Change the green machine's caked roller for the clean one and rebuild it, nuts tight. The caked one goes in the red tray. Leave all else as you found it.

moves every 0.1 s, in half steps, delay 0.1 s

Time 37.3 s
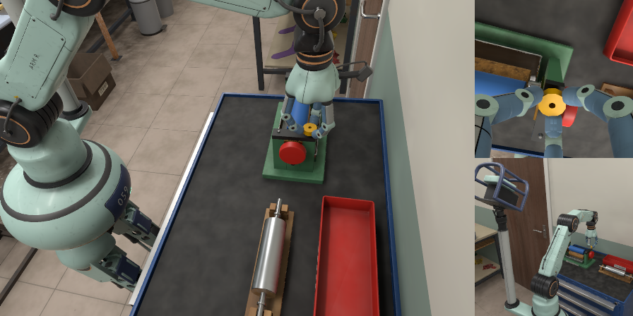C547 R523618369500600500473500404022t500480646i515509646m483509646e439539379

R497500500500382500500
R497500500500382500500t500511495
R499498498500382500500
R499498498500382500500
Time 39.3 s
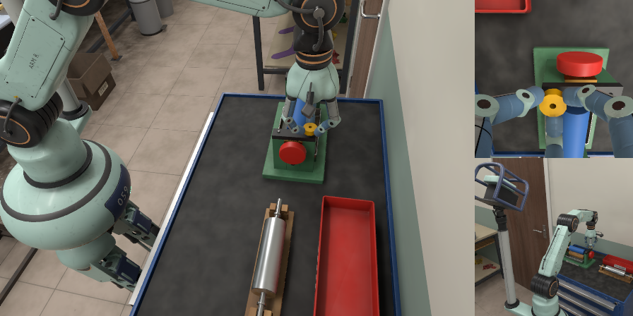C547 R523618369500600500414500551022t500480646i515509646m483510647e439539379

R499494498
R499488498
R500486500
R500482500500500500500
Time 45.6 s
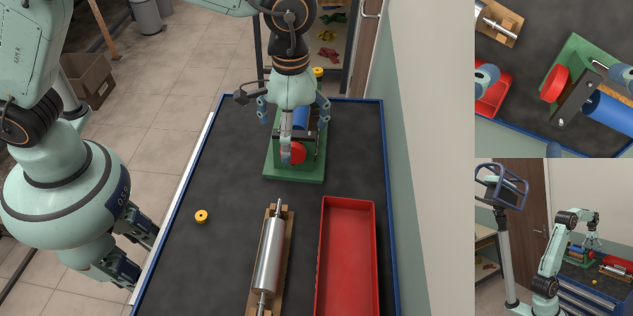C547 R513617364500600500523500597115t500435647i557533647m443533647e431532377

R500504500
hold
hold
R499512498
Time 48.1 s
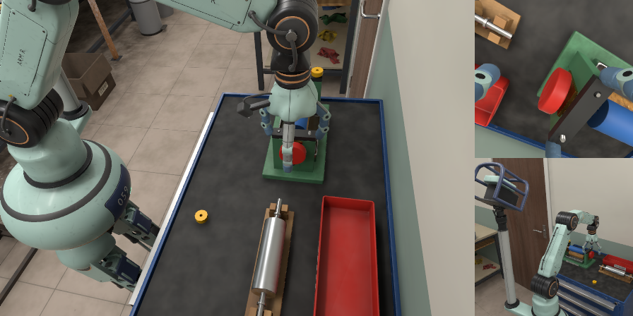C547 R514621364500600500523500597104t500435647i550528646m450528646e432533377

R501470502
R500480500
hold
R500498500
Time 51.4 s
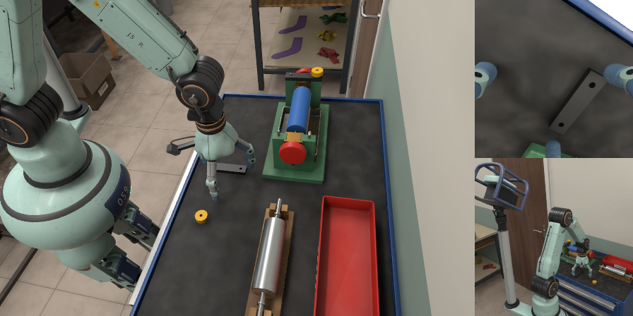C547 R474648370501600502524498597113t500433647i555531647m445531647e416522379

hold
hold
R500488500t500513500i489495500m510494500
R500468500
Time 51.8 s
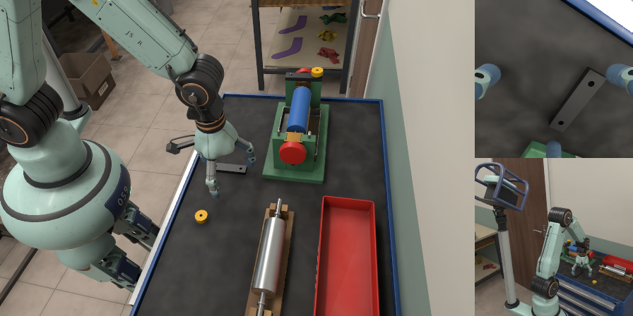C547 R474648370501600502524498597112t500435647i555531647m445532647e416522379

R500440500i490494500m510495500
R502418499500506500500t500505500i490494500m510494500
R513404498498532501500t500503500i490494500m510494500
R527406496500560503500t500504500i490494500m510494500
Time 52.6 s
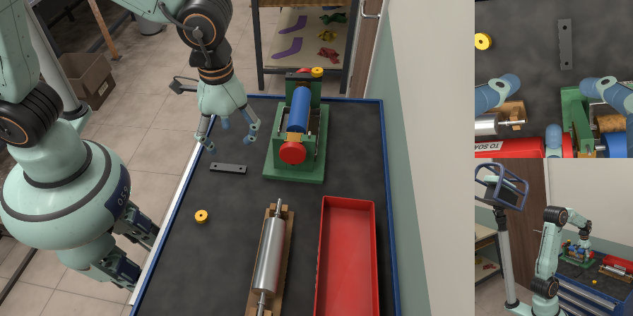C547 R484619368501600501586499550056t500459647i529517647m471517647e408518380

R545494495500606503500t500505500i499499500
R546500492500604500500t500504499i494496498m507496498
R546502492500606500500t500505500i499499500m501499500
R544502493500606500500t500503499i497498499m503498499
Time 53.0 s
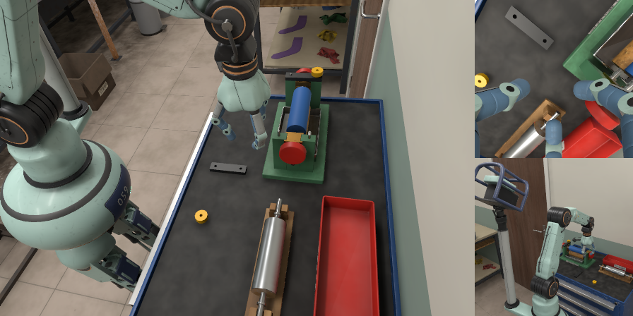C547 R494618367500600501596500473044t500466646i525514646m476514646e416522379

R544502493500606500500t500506499i494497498m506497498
R546502492500604500500t500502500i501501500m498501500
R546502492500606500500i502502501m497502501
R544502493500604500500
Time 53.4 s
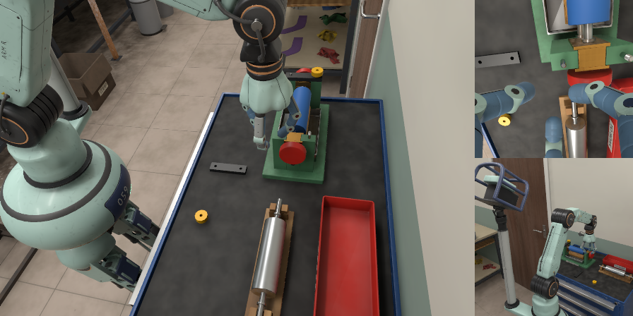C547 R505618365500600501547501412040t500470646i524514646m476514646e424527378

R541502493500600500500
R540502494498592501500
R527506496498566501500
R516508498499540498500
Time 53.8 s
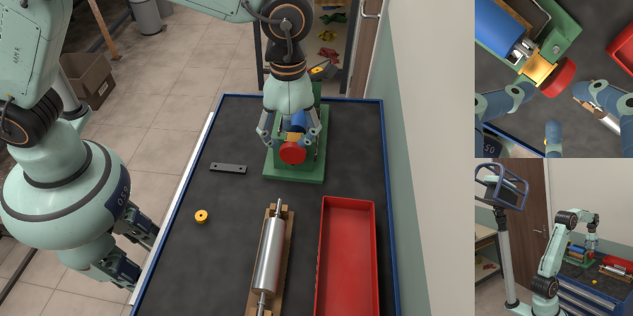C547 R512619364499600500489500401044t500470646i525515646m474515647e430531377

R506504498499518498500
R502502499
hold
hold
R498508497
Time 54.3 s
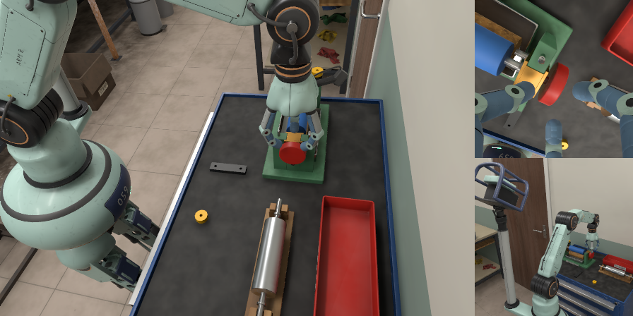C547 R514620364500600500476500403044t500470646i525515646m474515647e432533377

R497518492
R498518487
R496512483
R496506483
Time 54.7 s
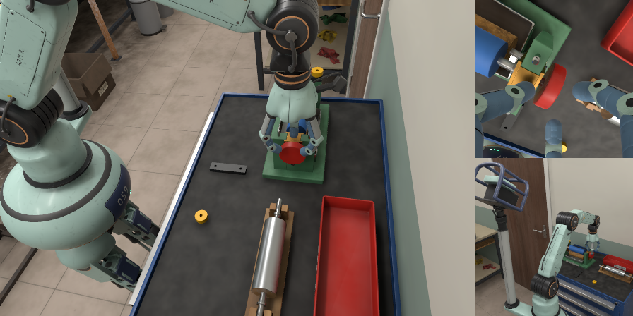C547 R513623362500600500477500403044t500470646i525515646m474515647e432533376

R495502486
R499500491
R499500496
hold
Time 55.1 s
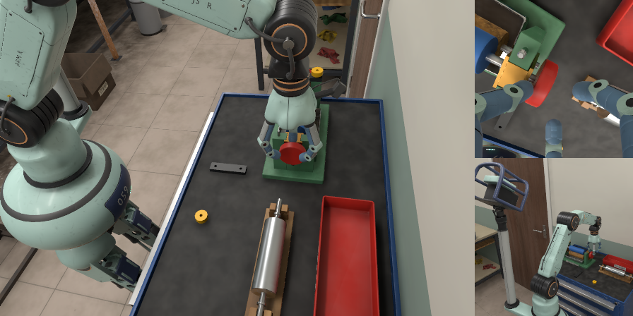C547 R512623359500600500477500403045t500468647i525515646m474515647e432533375

hold
R501498509t500503500
R505496521
R510492539
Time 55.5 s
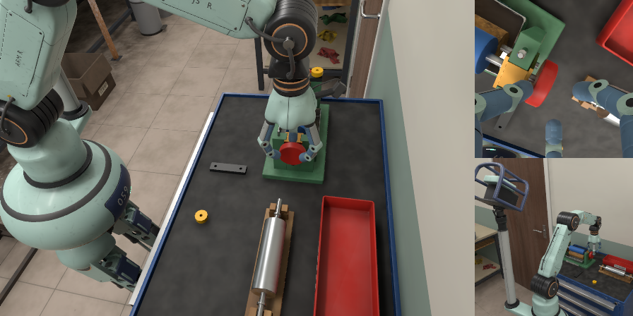C547 R512623360500600500477500403044t500469647i525515646m474515647e432533375

R514488551
R511490546t500499500
R506494530
R504496512
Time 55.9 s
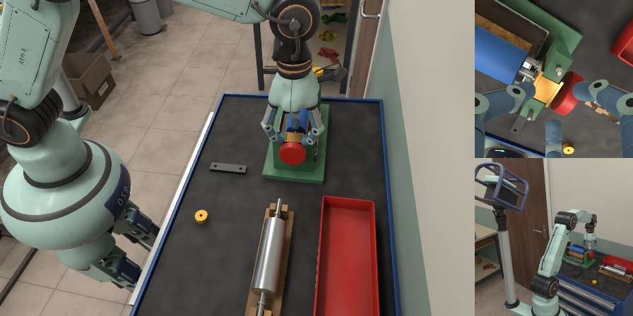C547 R515621370500600500477499403043t500470647i525515646m474515647e433533380

hold
hold
hold
R497512500
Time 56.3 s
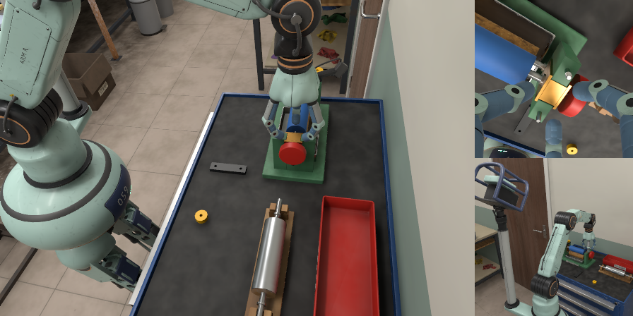C547 R515621371500600500477500403044t500470647i525515646m474515647e433534380

R497524500
R499526498
R502522499
R500514500
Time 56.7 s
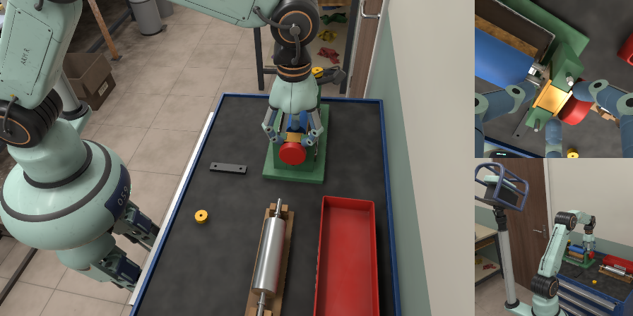C547 R515625370500600500477500403043t500472646i526515646m474515647e434534379

hold
Rt500497501i500501500
Rt500496501
Rt500503501i496499500m505497500
hold
Rt500504500i500501500
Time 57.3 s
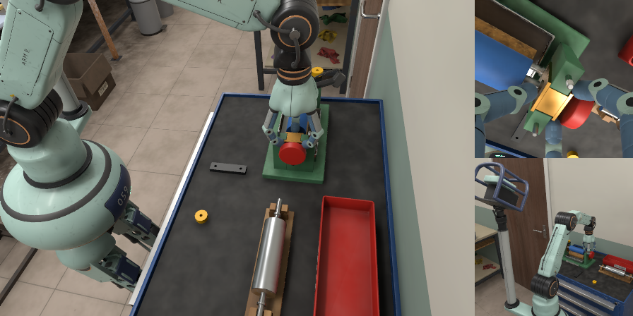C547 R515626370500600500477500403040t500474647i526514647m475514647e434534379

Rt500505500m500500499
Rt500505500m500500499
Rt500501499i496499499m504498498
Rt500504498i492496498m509494497
Rt500507496i488493496m513492495
R500500500t500508497i487493496m514492495
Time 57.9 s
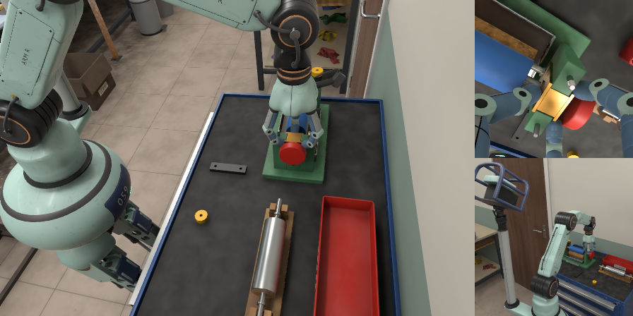C547 R515626370500600500477500403037t500477646i526514646m477514646e434535379

R500494500i488495496
R500486500
R500468500t500508497i488495496m512493496
R500456500
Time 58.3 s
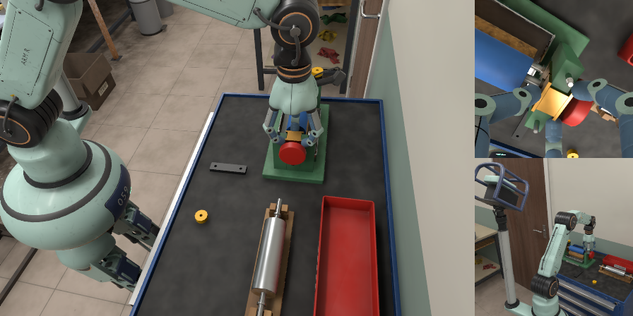C547 R515624370500600500477500403036t500477646i525513646m477513646e434534379

R500456500
R500466500
R500482500
hold
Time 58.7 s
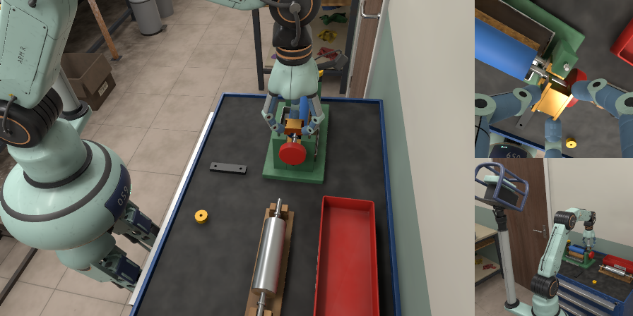C547 R515616370500600500477500403036t500478646i525513646m477513647e432532380

Rm513495495
hold
R500496500
R496488501
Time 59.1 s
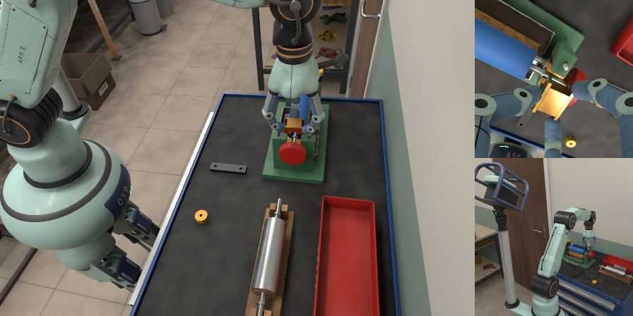C547 R515615370500600500477500403036t500478646i526514647m477512647e432532380

R486482498
R460498492
R429520486
R403536480500502503500
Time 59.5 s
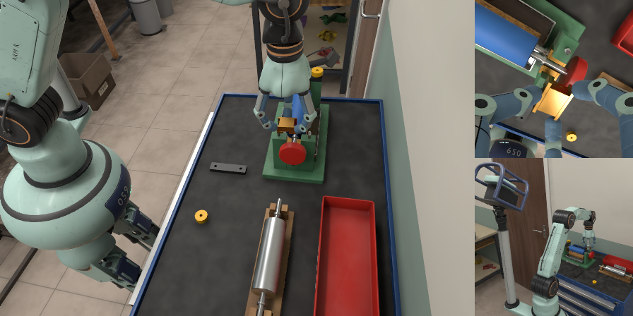C547 R509615369500600500477500403036t500478646i526514647m477512647e428529380

R392544478m513497495
R392548478500502503500
R389550478498502504500
R390552479498502504500
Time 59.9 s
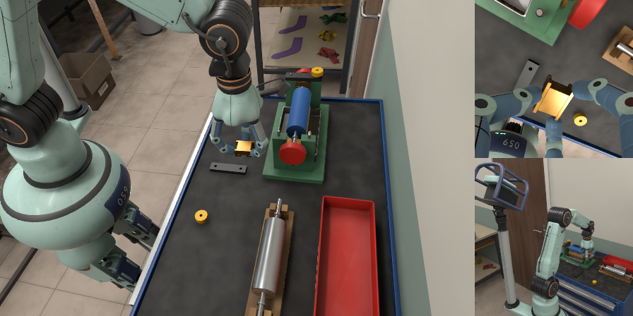C547 R482626364498600499475499403035t500478646i526514647m478513647e411519379

R397558479
R425572484500502503500
R453584492
R480576497
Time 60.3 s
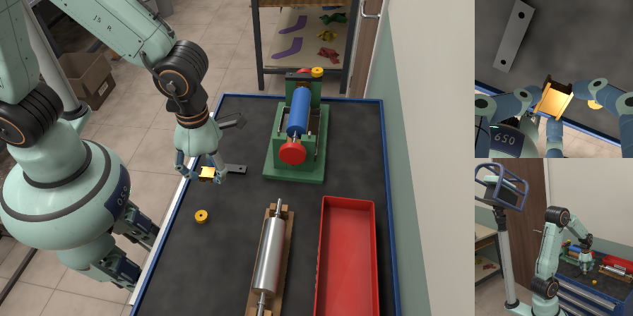C547 R466640361497600499474498403035t500478646i526514647m478513646e406518378

R494552499
R498530501
R500514500
Ri486495495m511496496
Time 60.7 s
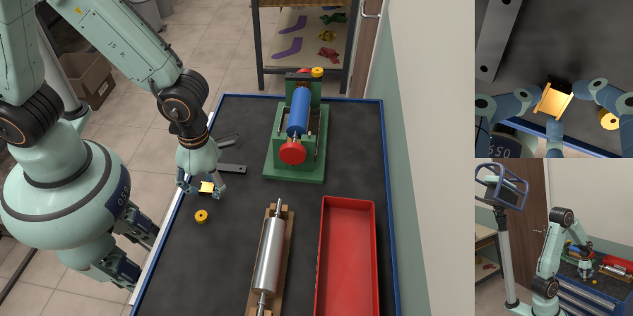C547 R464650361497600499474498403035t500478646i526514647m478513646e414521376

hold
hold
Rt500505498i490496496m508497497
R500498500t500502499i497498499m503499499
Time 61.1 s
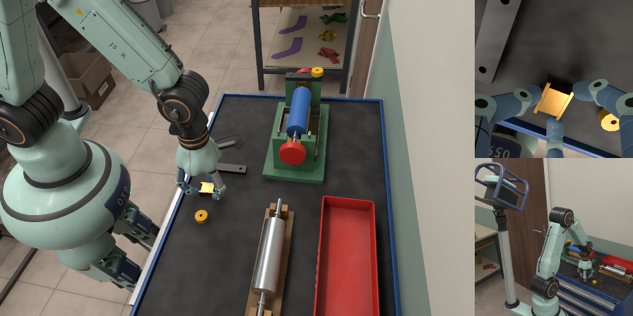C547 R464650361497600499474498403027t500480645i521515645m485511644e414521376

R500496500t500497501i506500502m492503503
R500492500t500495501i508501502m490504503
R501480502t500494500i508502500m491504501
R505468504500502500500t500493500i504502500
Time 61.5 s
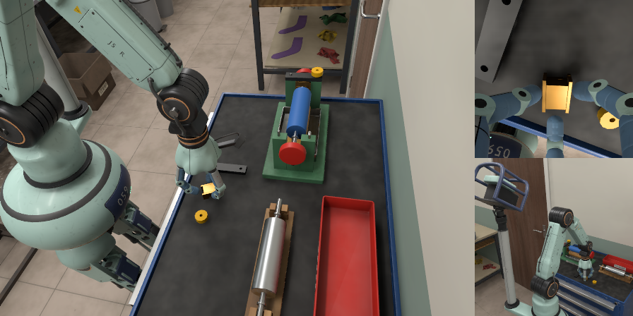C547 R464649361497600499474498403038t500476646i527515647m478514647e413521376

R526454523500510500500t500494500i499500500
R551446545500518500500m498500500
R578448565500526500500
R594452578499532498500
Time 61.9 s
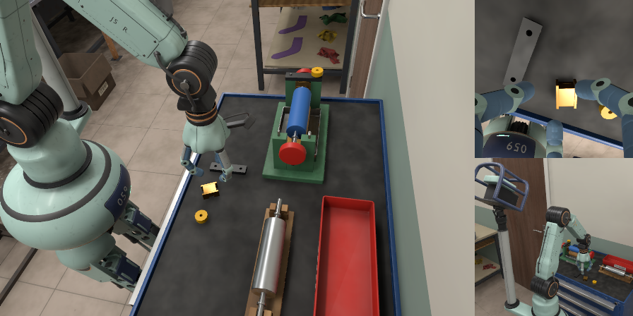C547 R472639367497600499465498406046t500470646i528516647m474516646e410519379

R600456583500534497500
R600456586500536497500
R599458585500536497500
R598458583500534497500
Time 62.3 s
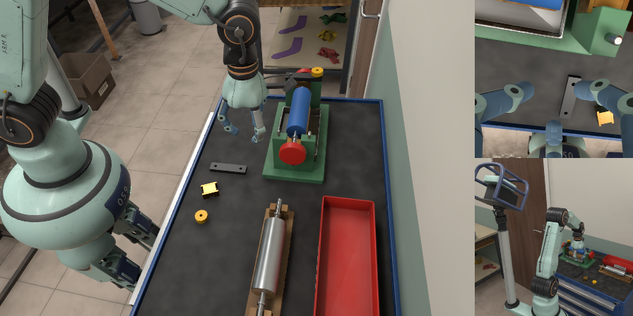C547 R497627388498600498439497421046t500469646i527516647m474515646e422525387

R599456585503534498500
R599456585502536496500
R599458582500536497500
R595458580500534497500
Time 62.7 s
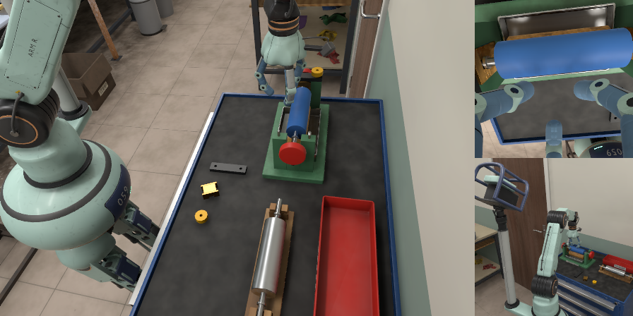C547 R515619404499600499422498437046t500469646i527516647m474515646e432533392

R592462575500532497500
R579472564502526496500
R549498541503516498500
R523516518502508499500
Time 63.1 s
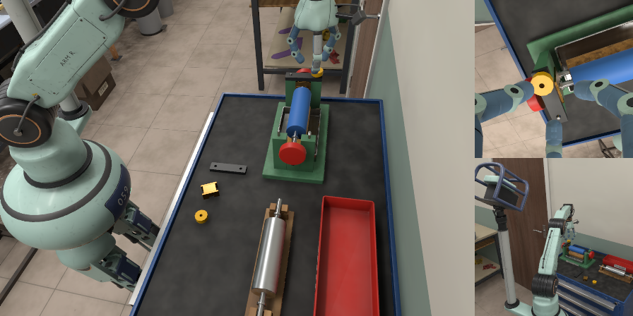C547 R534612419500600500411500455046t500469646i527515647m474515646e448551401

R508514504
hold
R502502499
hold
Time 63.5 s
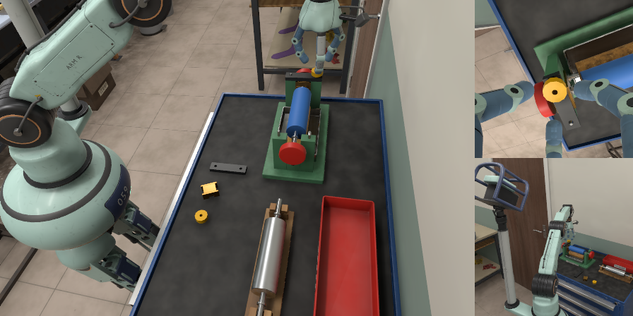C547 R535614421500600500410500457046t500469646i527516647m474515646e451557402

hold
hold
R500510497t500502500i497498499m502499500
R499522496t500505498i492495497m506496498
R499526496t500502500i497498499m502499500
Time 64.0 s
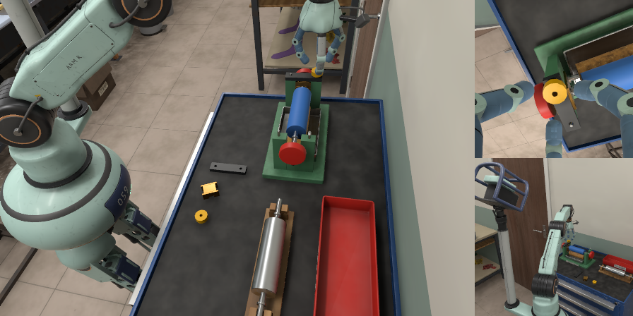C547 R536615420500600500410500457045t500470646i527515647m474515646e451556402

R500522500t500505499i493496498m506496498
R500514500t500500501i500500501m501500500
Rt500505499i494497498m506496498
R500500500t500498501i504503502m497502502
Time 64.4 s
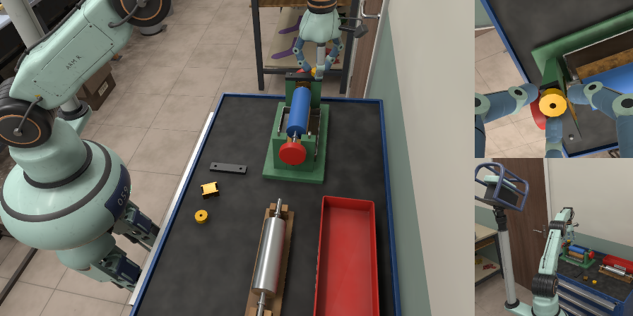C547 R535620420500600500410500457033t500474646i520511645m479512645e451556402

hold
Rt500502501i499499502m501500502
hold
Rt500505500m504497500
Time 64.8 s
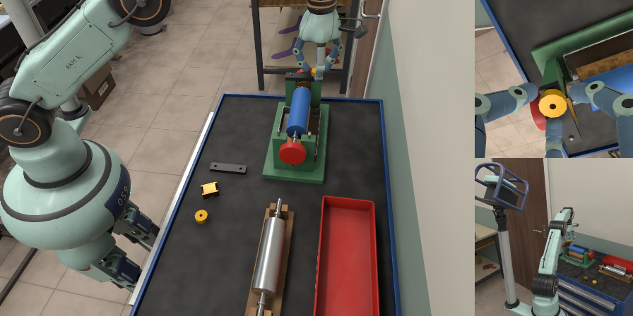C547 R535620420500600500410500457034t500475647i521512647m478513647e451556402

R500500500500498500500t500505500i495497500m505497500
R500500500500496500500t500505500i495497500m504497500
Rt500502500i495497500m505497500
R500500500500498500500t500502499i497498498m503498498
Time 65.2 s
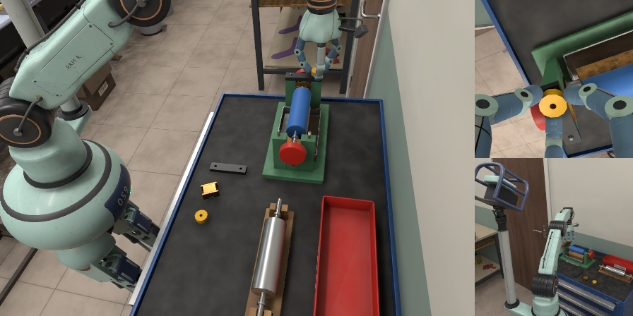C547 R535620420500600500410500456025t500479647i517510647m482510647e451556402

R500500500500496500500t500506497i492495495m508495495
R500500500500488500500t500511495i487493492m513493492
R500500500500450500500t500512495i486492492m514492492
R500500500500406500500t500511495i487492493m514493493
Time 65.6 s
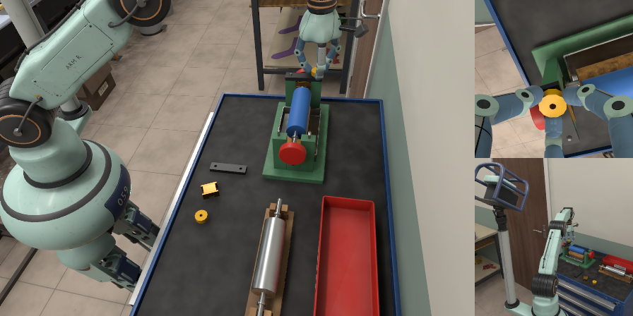C547 R535620420500600500412500452023t500480646i516509646m483509646e451556402

R500498500500386500500
R500498500500382500500
R500498500500380500500
R500498500500382500500
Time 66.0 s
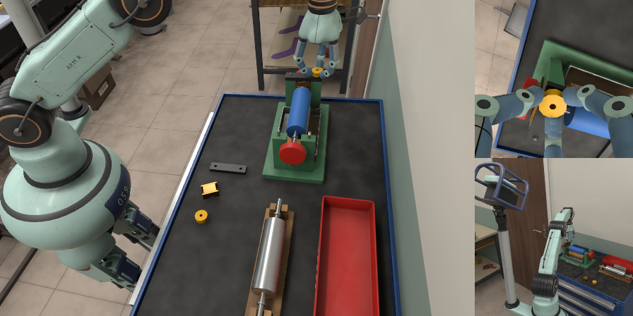C547 R536620420500600500483500401022t500480646i515509646m483509646e451557402

R497498500500384500500
R497498500500384500500
R499498498500382500500
R499498498500382500500
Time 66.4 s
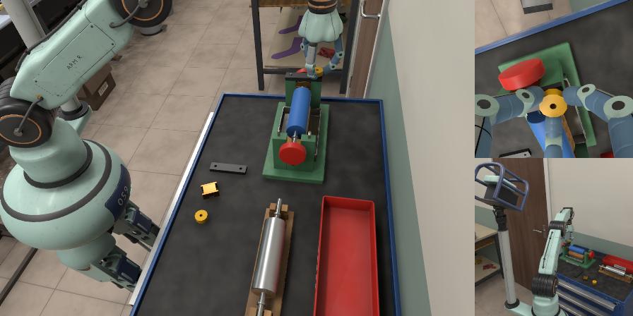C547 R536620420500600500566500425022t500480646i516509646m483509646e451557402

R499498498500382500500
R499498498500382500500
R499498498500380500500
R499498498500382500500
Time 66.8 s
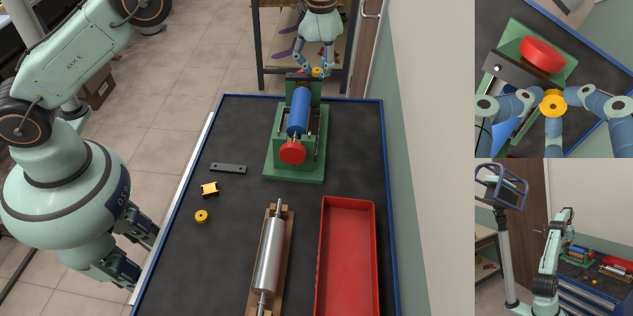C547 R536620420500600500600500493022t500480646i516509646m483509646e451556402

R499498498500384500500
R500498497500384500500
R500498497500380500500
R500498497500380500500
